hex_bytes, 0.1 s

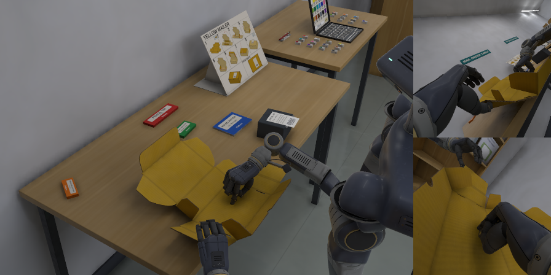R 96 1028 1126, -34 90 -29, -68 -44 -58, 0, tips 21 44 80, 17 50 125, 6 44 75, -10 40 66, -22 39 60. L 20 937 875, -22 45 86, -4 88 -47, 54, tips 16 -12 125, 21 -81 125, 4 -81 125, -13 -81 122, -28 -83 109. Base. Camera 1040, 0 57 82, 100 -1 0

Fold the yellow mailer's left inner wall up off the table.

800800800800800800FFF80080080080080080080080080080080080080080080085C71B81C7A77D07F47507F67F47F4800800800800800800800800800800800800800800800
